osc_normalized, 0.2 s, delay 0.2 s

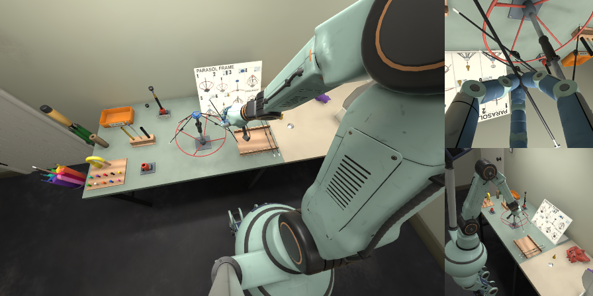R 435 115 250, 48 42 -77, 11 84 53, 2, tips 0 -8 146, 10 6 147, -7 3 146. Base. Camera 34 199 774, 45 -8 -89, -18 -98 0

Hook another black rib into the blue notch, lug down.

[0.009, 0.067, -0.115, 0.008, 0.000, 0.011, 1.00, 0.000, 0.000, 0.000, 0.000, 0.000, 0.000, 0.000, 0.000, 0.000, 0.000, 0.000, 0.000]
